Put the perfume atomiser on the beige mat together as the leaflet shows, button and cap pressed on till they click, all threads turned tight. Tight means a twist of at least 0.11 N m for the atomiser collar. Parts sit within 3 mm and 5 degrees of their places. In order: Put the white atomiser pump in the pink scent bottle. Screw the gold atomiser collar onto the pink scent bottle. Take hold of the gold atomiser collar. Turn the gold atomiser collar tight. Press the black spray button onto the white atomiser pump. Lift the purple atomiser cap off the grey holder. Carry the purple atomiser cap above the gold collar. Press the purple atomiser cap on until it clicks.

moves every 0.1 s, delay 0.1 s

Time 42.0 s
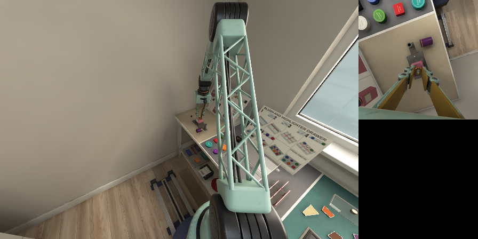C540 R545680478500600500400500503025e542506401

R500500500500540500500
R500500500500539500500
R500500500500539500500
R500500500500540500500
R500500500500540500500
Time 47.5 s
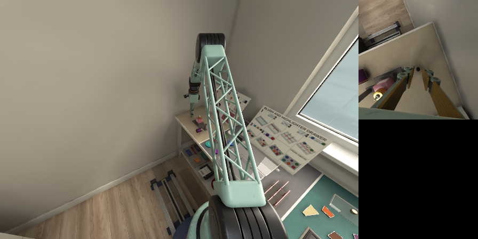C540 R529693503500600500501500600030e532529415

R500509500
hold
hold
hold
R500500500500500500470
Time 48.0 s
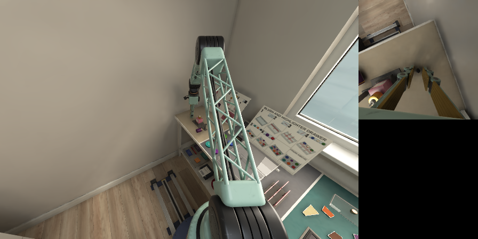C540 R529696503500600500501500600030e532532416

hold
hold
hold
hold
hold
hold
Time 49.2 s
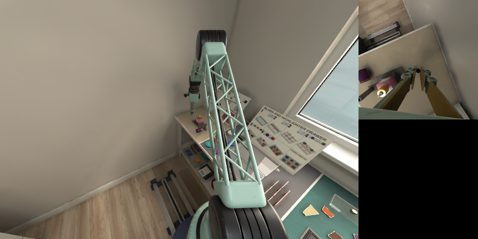C540 R529687502500600501501499600014e533524412

R514471479498487500500
R516480474498483500500
R518484470498482500500
R520488468498482500500
R520490469498483499500
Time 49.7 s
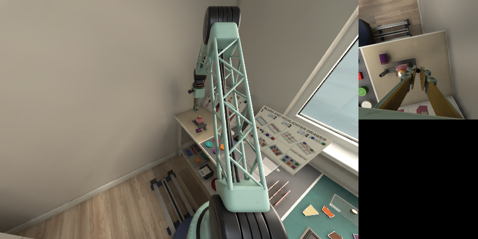C540 R537671490500600502478498597014e538507402

R516493475498486499500
R511496482498489499500
R507503490
R503507494498498500500
R501506497
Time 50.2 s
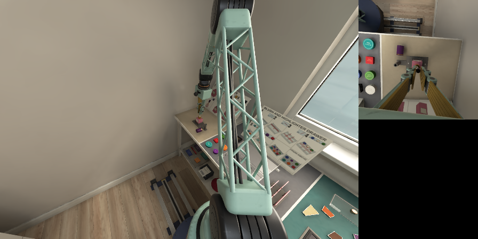C540 R545668479500600501456499590014e542499396

hold
R500500500
hold
hold
R500502500
R501504501
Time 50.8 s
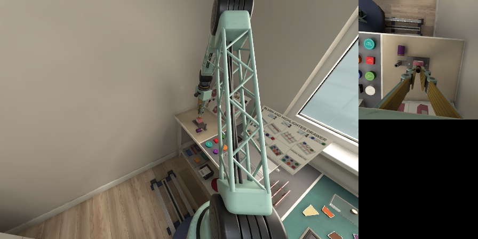C540 R545670478500600500456500590014e542500396

R501505501
R500505500
R500505500
R500505500
R500506500
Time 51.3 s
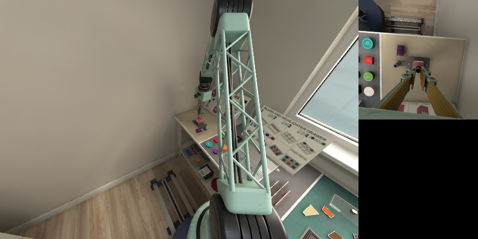C540 R545672478500600500456500590014e543501398

R500508500
R500506500
R500506500
hold
hold
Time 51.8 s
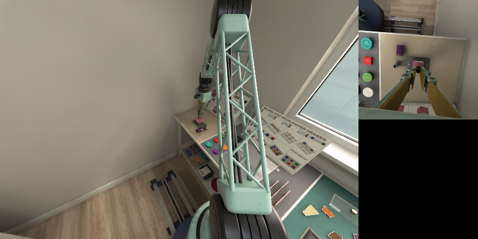C540 R545674478500600500456500590014e542502398

R500503500500500500518
R500500500
hold
hold
hold
hold
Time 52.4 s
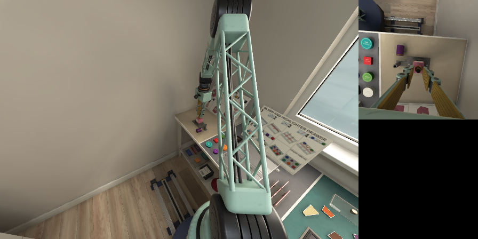C540 R545674478500600500456500590032e542502398

R500490500
R499482498500500499503
R496479489502500495500
R493486480504500491508
R493496476505500488500
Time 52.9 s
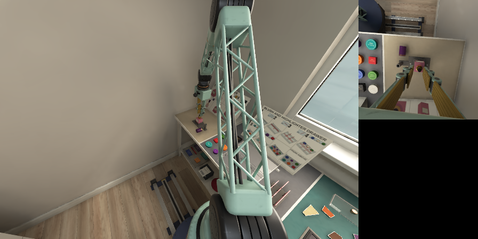C540 R544667475504600503456499590039e541497394

R493506477505500487500
R493512478505500487500
R492511478505501488505
R492511479504501488500
R492511479504500488500
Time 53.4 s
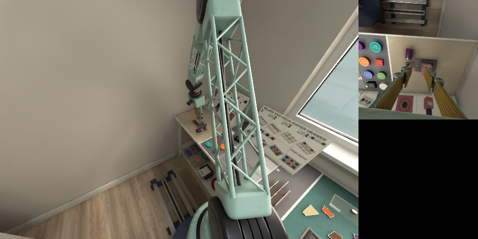C540 R540670462525596513456499590045e527490388

R492511479504500489500
R493511479504500489505
R493513479505500487500
R493514479506500486500
R494516485504500490500
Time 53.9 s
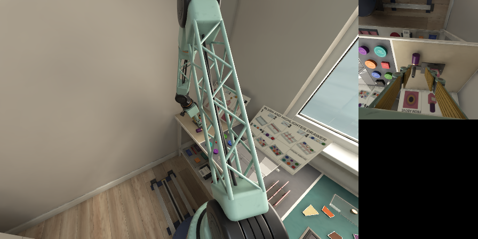C540 R537677451543587522456500590050e512493388

R496519490
R499518494
R500512498
R500506500
hold
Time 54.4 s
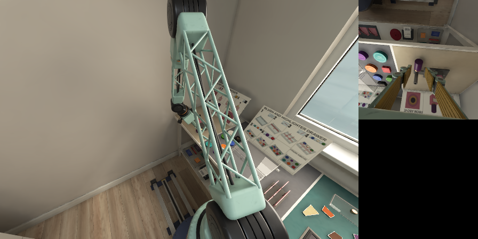C540 R535685447549584524456500590050e503501393

hold
hold
R503509501
R506517502
R507521503500499500500
